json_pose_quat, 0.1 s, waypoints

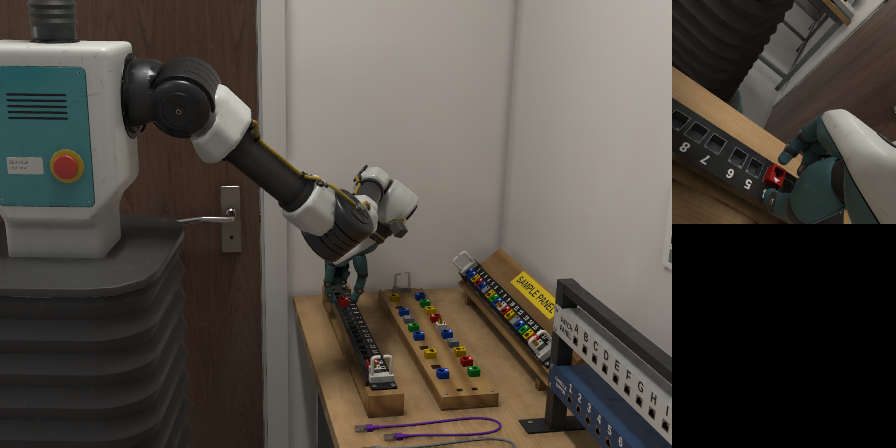R 359 -428 63, -1 3 -100, -17 99 3, 16, tips 15 25 125, 15 69 126, 7 43 71, -10 40 61, -22 40 56. Base. Camera -1207 -419 677, 96 0 -28, 1 -100 1
{"arm": {"position": [0.359, -0.428, 0.063], "rotation": [0.003, 0.084, -0.996, -0.016], "gripper": 0.016, "thumb": [0.015, 0.025, 0.125], "index": [0.015, 0.069, 0.126], "middle": [0.007, 0.043, 0.071], "ring": [-0.010, 0.040, 0.061], "little": [-0.022, 0.040, 0.056]}, "base": [0.000, 0.000, 0.000]}

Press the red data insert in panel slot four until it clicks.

{"arm": {"position": [0.359, -0.423, 0.078], "index": [0.015, 0.068, 0.126], "middle": [0.007, 0.043, 0.073], "ring": [-0.010, 0.041, 0.063], "little": [-0.022, 0.041, 0.058]}, "base": [0.000, 0.000, 0.001]}
